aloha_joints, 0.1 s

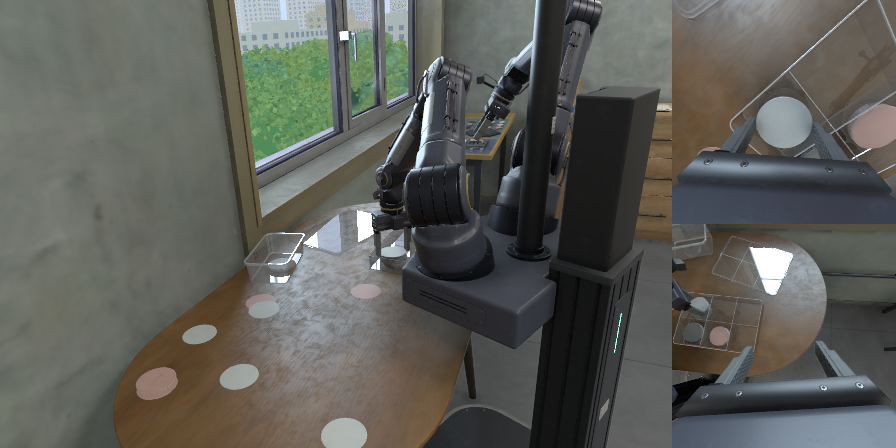R joints 71 9 28 95 14 57 -87, 398 -474 1064, 43 27 -86, 53 -84 0, 88. L joints -62 76 -40 98 45 36 -23, 399 -48 799, 0 0 -100, -42 -91 0, 80. Torso joints 549. Base. Camera -460 919 1398, 70 -61 -37, -68 -73 -6
[-1.074, 1.322, -0.697, 1.714, 0.784, 0.620, -0.401, 0.72, 1.245, 0.159, 0.485, 1.667, 0.249, 0.992, -1.526, 0.80, 0.549, 0.000, 0.000, 0.000]

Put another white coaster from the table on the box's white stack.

[-1.058, 1.332, -0.682, 1.711, 0.793, 0.600, -0.411, 0.80, 1.246, 0.159, 0.484, 1.666, 0.249, 0.992, -1.527, 0.80, 0.549, 0.000, 0.000, 0.000]
